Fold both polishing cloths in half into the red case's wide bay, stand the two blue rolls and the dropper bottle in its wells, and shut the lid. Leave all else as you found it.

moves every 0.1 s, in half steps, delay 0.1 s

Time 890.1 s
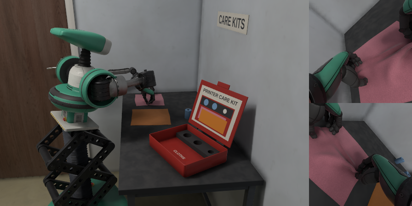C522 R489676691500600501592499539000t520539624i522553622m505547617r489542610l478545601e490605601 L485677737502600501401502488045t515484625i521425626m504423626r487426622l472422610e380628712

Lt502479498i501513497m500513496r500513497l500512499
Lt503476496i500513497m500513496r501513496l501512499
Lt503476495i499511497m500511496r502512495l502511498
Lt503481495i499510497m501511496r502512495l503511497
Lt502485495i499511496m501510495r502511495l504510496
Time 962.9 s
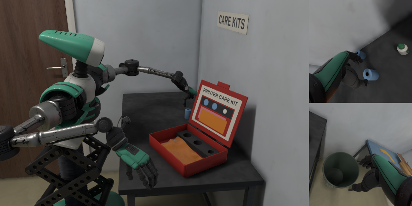C522 R490639426509600496591491459070t515504625i521589625m504590626r488590622l472592608e379605427 L556657632494599516406500466060t515490624i524416625m506415625r490460566l478461560e463603661

L493540511
L495538506
L498534504
L500530500
L500518500
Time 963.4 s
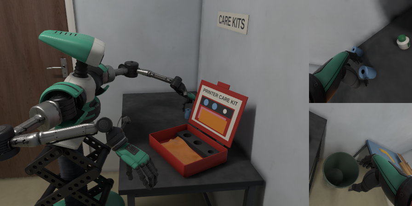C522 R490639426509600496591491459070t515504625i521589625m504590626r488590622l472592608e379605427 L555667633494599516406500466060t515490624i524416625m506415625r490460566l478461560e462606661

hold
hold
hold
L500502500t500495500i500505500m500505500
L500504500
L500506500t500495500i500505500m500505500
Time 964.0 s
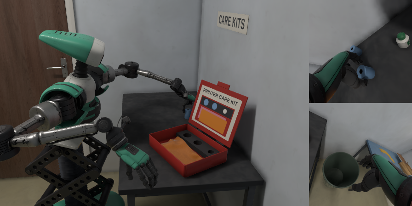C522 R490639426509600496591491459070t515504625i521589625m504590626r488590622l472592608e379605427 L555668633494599516406500466053t515487624i524420626m506419625r490460566l478461560e462607661

Lt500496500i500505500m500505500e502494498
L500502500t500501500i500505500m500505500
Li500505500m500505500
Li500506500m500505500
Li500506500m500505500
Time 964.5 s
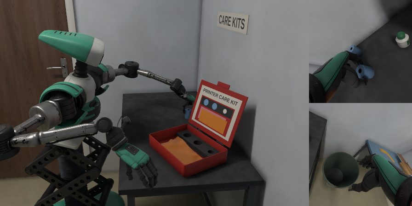C522 R490639426509600496591491459070t515504625i521589625m504590626r488590622l472592608e379605427 L555669633494599516406500466045t515487624i524428626m506427625r490460566l478461560e462606661

Li500506500m500505500
Li500506500m500505500
Li500500499m500505500
Li500499500m500505500
Lm500505500
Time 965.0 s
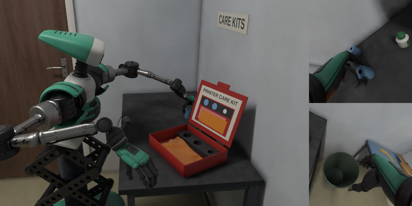C522 R490639426509600496591491459070t515504625i521589625m504590626r488590622l472592608e379605427 L555669633494599516406500466040t515488624i524432625m506434625r490460566l478461560e462606661

Lt501492500i499503500m500502499
Lt501483498i499507498m500505497r500500497l501499498
Lt501476496i499510497m500508496
Lt501479496m500509496r500500497l501500497
Lt501478496i499511497m500511496r500500497l501500498
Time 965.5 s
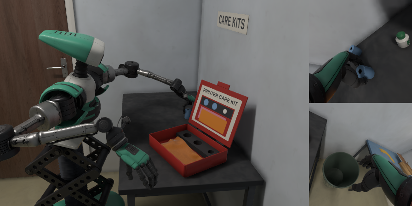C522 R490639426509600496591491459070t515504625i521589625m504590626r488590622l472592608e379605427 L555669633494599516406500466036t515484624i524433625m506434625r490460563l479460557e462606661

L500494500r500500497l501500498
L500476500r500500497l500500498
L500450500
L498420500r500499497l500500498
L496402496502502500500
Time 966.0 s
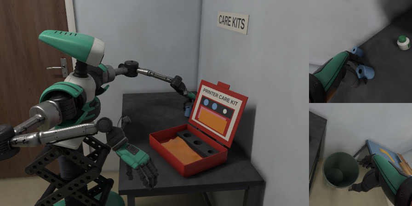C522 R490639426509600496591491459070t515504625i521589625m504590626r488590622l472592608e379605427 L555660633494599516406500466036t515485624i524434625m507435625r490459559l479460554e461604662

L486404482500506500500t502477495i498511497m499512496r500499498l500499498
L472420463500514500500t502474494i498513496m499513495r500499498l500499498e487470509
L452454439500524502500t503471493i497514496m499514494e483480512
L438484419500532502500t503470493i497515496m499515494r499499499l500499499
L433502411498536502500r499499499l500499499
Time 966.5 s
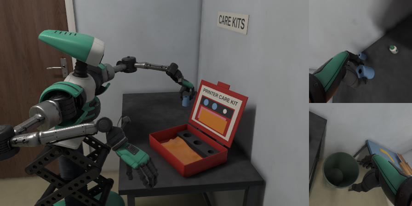C522 R490639426509600496591491459070t515504625i521589625m504590626r488590622l472592608e379604427 L546644622497598517402500481035t515484624i523433625m506435625r490458556l478459552e458599664

L433504407496536500500
L431506407498536502500
L431506407498536502500
L435504407498536502500e504498498
L441504406498536502500t501469492r500499500e515494489
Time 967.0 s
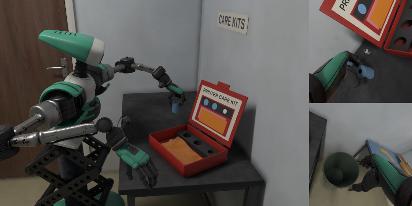C522 R490639426509600496591491459070t515504625i521589625m504590626r488590622l472592608e379604427 L529645598502599516401500513035t516485624i523434626m505436625r490457556l478458551e456600665

L466504404498538502500e528492479
L492502403498538500500
L524502402500538500500
L548502402500536500500
L562500404500536500500
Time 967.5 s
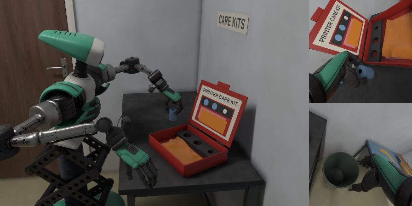C522 R490639426509600496591491459070t515504625i521589625m504590626r488590622l472592608e379604427 L529646573507599514411500545035t515484624i523434626m505435625r490457556l478458551e468599655

L566498406500536498500e558496425
L566498406500536498500
L566498408500536498500
L564500408500536498500t500470492
L561502412500534498500
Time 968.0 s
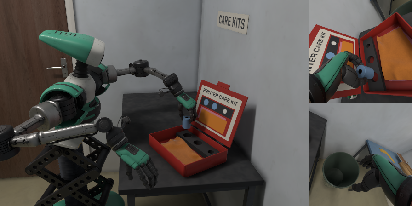C522 R490639426509600496591491459070t515504625i521589625m504590626r488590622l472592608e379605427 L546646548511599513430499571035t515484624i523434626m505435625r490457556l478458551e482599634

L551512431500528498500
L539522454500520498500
L526536479498510498500
L517546494e503518488
L512550503
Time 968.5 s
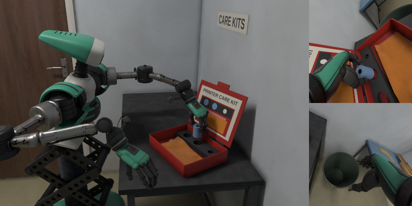C522 R490639426509600496591491459070t515504625i521589625m504590626r488590622l472592608e379605427 L555653537513599511441499581035t514484624i523434626m505435625r490457556l478458551e486604621

L508542505
L504526504
hold
hold
hold
L500498500
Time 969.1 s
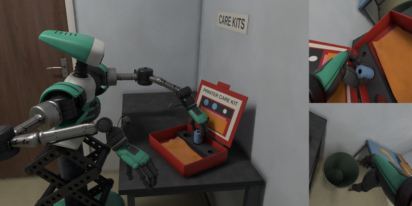C522 R490639426509600496591491459070t515504625i521589625m504590626r488590622l472592608e379605427 L556659538514598510441500581035t513484624i523434626m505435625r490457556l478458551e486606621

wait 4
Lt503470493
L498500500
L496502500
hold
L500504500
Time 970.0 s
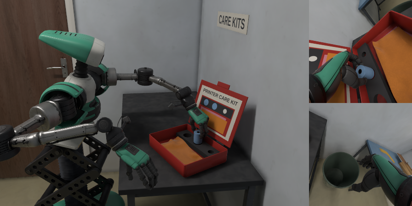C522 R490639426509600496591491459070t515504625i521589625m504590626r488590622l472592608e379605427 L556659538514598510441500581035t514484624i523434626m505435625r490457556l478458551e486606621

L500506500
L500508500
L500506502
L500506502
L498508500
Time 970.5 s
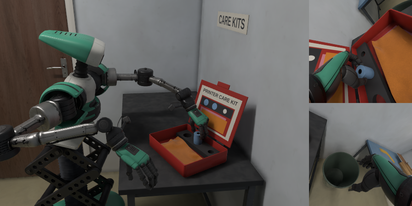C522 R490639426509600496591491459070t515504625i521589625m504590626r488590622l472592608e379605427 L556661538514598510441500581035t514484624i523434626m505435625r490457556l478458551e486607621

L498510500
L500512500
L500512500
L500510500
L500510500
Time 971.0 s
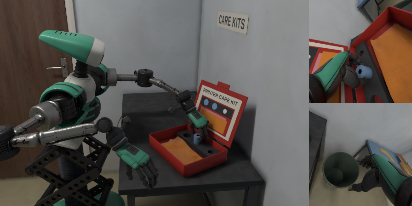C522 R490639426509600496591491459070t515504625i521589625m504590626r488590622l472592608e379605427 L556664538514598510441500581035t514484624i523434626m505435625r490457556l478458551e486609621

L500510500
L498512500
L498510500
L500508500
L500504500
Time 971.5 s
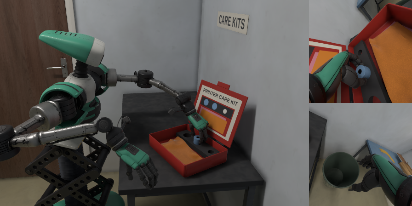C522 R490639426509600496591491459070t515504625i521589625m504590626r488590622l472592608e379605427 L556667538514598510441500581035t514484624i523434626m505435625r490457556l478458551e486610620

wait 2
Lt501484498i499508498m501507497
L498500500t500499500i500500501m500501500
L498498500t500501500i500499500m500499500
L498496500t500501500i500498500m499498500
L500492500t500501500i500498500m500498500
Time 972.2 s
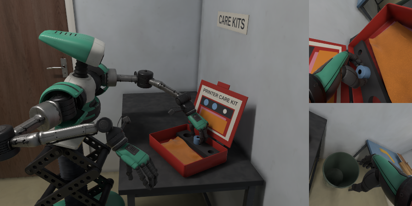C522 R490639426509600496591491459070t515504625i521589625m504590626r488590622l472592608e379605427 L556667538514598510441500581039t514487624i523432626m505433626r490457556l478458551e486610620

L500484500t500502500i500497500m500498500
L498466500t501505500i500489500m500489500r500502503l500501503
L494446501t501508500i500485500m501484500r500501503e499470508
L487422511500496500500t501505500r500502506l501502506e496458520
L475410528500494500500t501500500i500494499r500501504e490454539
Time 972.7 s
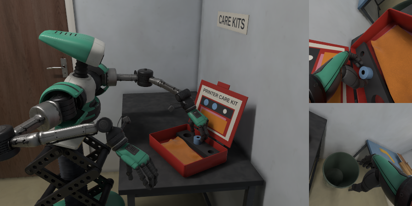C522 R490639426509600496591491459070t515504625i521589625m504590626r488590622l472592608e379605427 L555658538514598510441500581059t514493625i523419626m505419626r490458559l478459554e486604622

L456432556500488500500t500497500l500500503
L439464582500482502500t500497500r500500502l500500502
L432488598498478502500r500500502
L430494599498480502500r500500502
L430496599500480504500r500500502l501500501
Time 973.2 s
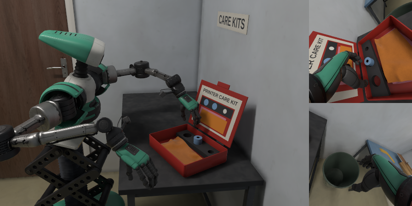C522 R490639426509600497591491459070t515504625i521589625m504590626r488590622l472592608e379605427 L542646556513599511430501572060t515491625i523415625m506416626r490459564l478461559e476600645

L430496599500480504500e431494587
L432498600500480504500e423494583
L437498602500480504500r500501501
L469498605500478504500
L507498607500476502500
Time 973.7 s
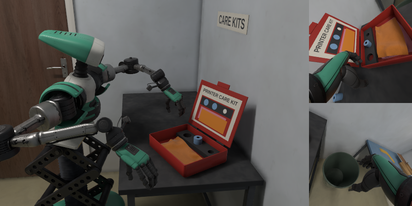C522 R490639426509600497591491459070t515504625i521589625m504590626r488590622l472592608e379605427 L525645581509599511419501559060t515491625i523415625m506416626r490460566l479461559e457600665

L548500599502476502500
L575502588502478502500
L588502581502480500500
L590500582502480500500e517496490
L588500581502480498500e524494484
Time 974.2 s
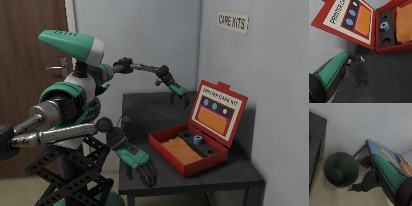C522 R490639426509600496591491459070t515504625i521589625m504590626r488590622l472592608e379605427 L540645605506599513409500541060t515491625i523415625m506416626r490460566l479461559e454601667

L588498581502480498500e528498481
L588498579502480498500e530498477
L590500580502480498500e539498470
L590500580502480498500e540498466
L590502582504480498500
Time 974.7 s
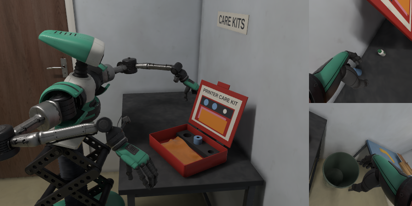C522 R490639426509600496591491459070t515504625i521589625m504590626r488590622l472592608e379605427 L563645626503599515403499524060t515491625i523415625m506416626r490460566l479461559e463600660

L588502579502480496500
L583508573502482496500
L563524557502486498500
L543540536502490498500
L522550518
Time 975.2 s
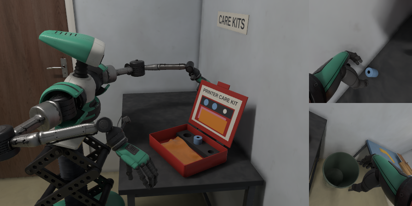C522 R490639426509600496591491459070t515504625i521589625m504590626r488590622l472592608e379605427 L583649644500599517400499509060t515491625i523415625m506416626r490460566l479461559e475602646

L509548507
L502532500
hold
hold
hold
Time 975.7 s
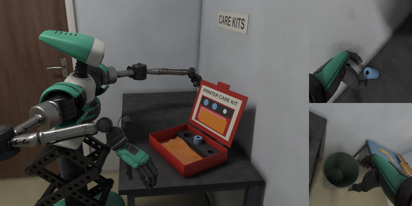C522 R490639426509600496591491459070t515504625i521589625m504590626r488590622l472592608e379605427 L585657645501598517400500508060t515491625i523415625m506416626r490460566l479461559e476605645

L502518504
L503536508
L503548508
L503544506
L502540502
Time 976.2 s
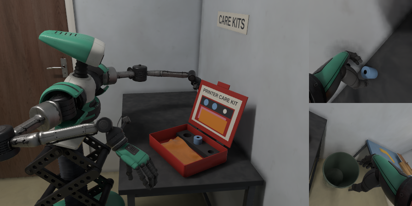C522 R490639426509600496591491459070t515504625i521589625m504590626r488590622l472592608e379605427 L585664647501598517400500508060t515491625i523415625m506416626r490460566l479461559e477609643

L500532500
L500520500
hold
hold
hold
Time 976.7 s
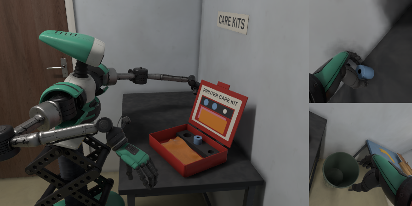C522 R490639426509600496591491459070t515504625i521589625m504590626r488590622l472592608e379605427 L586669647501598517400500508060t515491625i523415625m506416626r490460566l479461559e477611642

L498502502t500495500i500505500m500505500
hold
L500504500i500505500m500505500
L500504500t500496500i500505500m500506500
Lt500501500i500505500m500506500
L500500500i500505500m500506500
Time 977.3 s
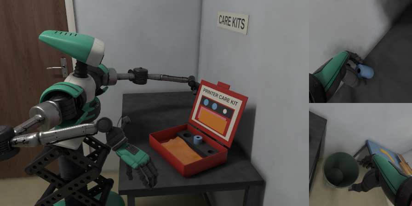C522 R490639426509600496591491459070t515504625i521589625m504590626r488590622l472592608e379605427 L585670647501598517400500508047t515486625i523424625m506425626r490460566l479461559e477612642

Li500505500m500506500
Li500505500m500506500
Li500505500m500506500
Li500505500m500506500
Li500505500m500506499
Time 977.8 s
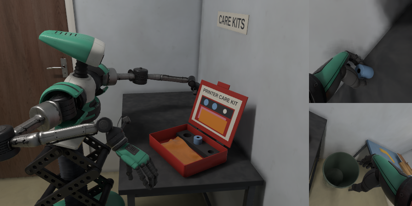C522 R490639426509600496591491459070t515504625i521589625m504590626r488590622l472592608e379605427 L585670647501598517400500508040t515488625i523431625m506434626r490460566l479461559e477612642

Li500505500m500506499
Li500505500m500500499
Lt500492499i500502499m500502499
Lt501480497i499505498m500507497r500499498l500500498
Lt502471494i499510496m500512495r500500497
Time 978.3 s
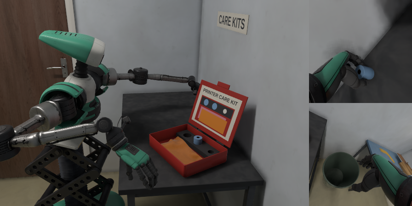C522 R490639426509600496591491459070t515504625i521589625m504590626r488590622l472592608e379605427 L585670647501598517400500508036t515487624i524434625m506437625r490460566l479461559e477612642

Lt502478497i499510497m500510496r500500497l501500497
Lm500511496r500500497
L500496500t502478497i498511497r500500497l501499498
L498476500t502477496r500500497l500500498e497482506
L498448500r500500497l500500498
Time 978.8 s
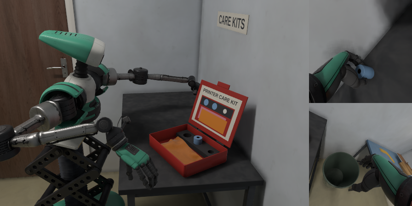C522 R490639426509600496591491459070t515504625i521589625m504590626r488590622l472592608e379605427 L585669647501598518400500508035t515486624i524434625m507437625r490460561l479460555e477611643

L500416500t501475495i498512497m499512495l500500498
L496400496t502473494i498513496m499513494r500499497l500499498
L482396482500504500500t502470493i498514495m499514493l500499498
L463410468500510500500
L439444448500516500500m499513494r500499499l500499499e454474560
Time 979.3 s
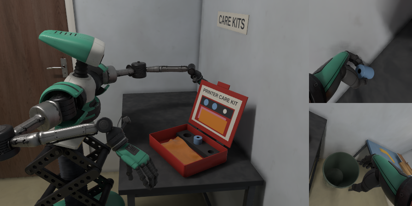C522 R490639426509600497591491459070t515504625i521589625m504590626r488590622l472592608e379605427 L582646644503598518401501511034t515486624i524435625m506438625r490459557l478459552e473601649

L421478432500520502500l500499499
L411500423498522502500
L412504421498524502500r499499499
L412504419498524504500
L414502419498524504500
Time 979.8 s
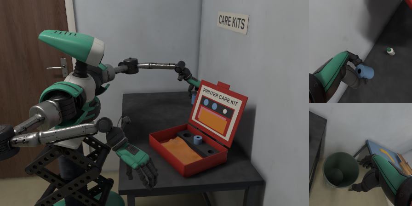C522 R490639426509600497591491459070t515504625i521589625m504590626r488590622l472592608e379604427 L561644625506598517405501530034t515485624i524435625m506438625r490458556l478458551e460600663

L412504419498522504500
L412504419498522502500e470496521
L412504419498524502500
L414504419498524504500
L412504419498524504500
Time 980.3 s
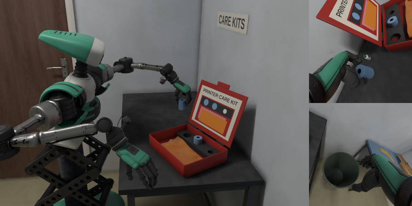C522 R490639426509600496591491459070t515504625i521589625m504590626r488590622l472592608e379605427 L539644604508599514413500548034t515485624i524435625m506438625r490458556l478458551e453600668

L416504415498524502500
L437502407498526502500
L464502398500528502500e545494470
L509502396500528502500e570492449
L544502400500526500500e579490434
